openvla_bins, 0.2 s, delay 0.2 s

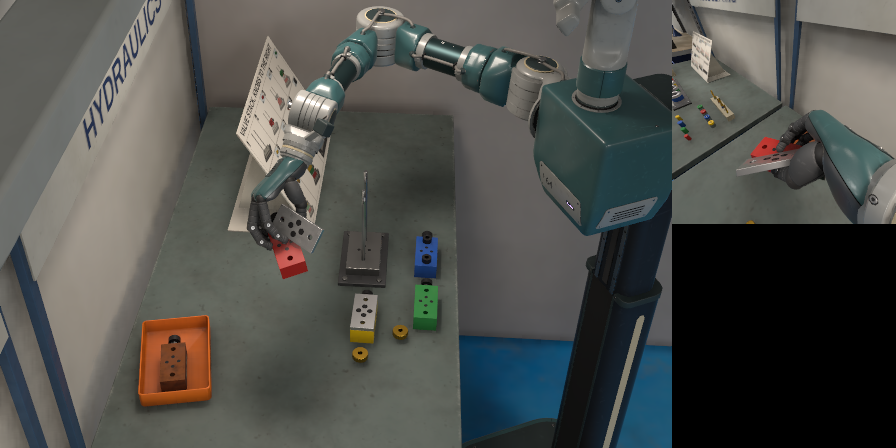R -86 24 1601, 24 96 12, -92 26 -29, 26, tips 14 23 124, 21 52 121, 3 77 126, -13 74 121, -28 71 109. Base. Camera 1334, -1 -77 -64

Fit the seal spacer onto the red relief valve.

128 128 128 128 128 128 29 128 128 128 128 128 128 128 128 128 128 128 128 128 128 128 121 127 123
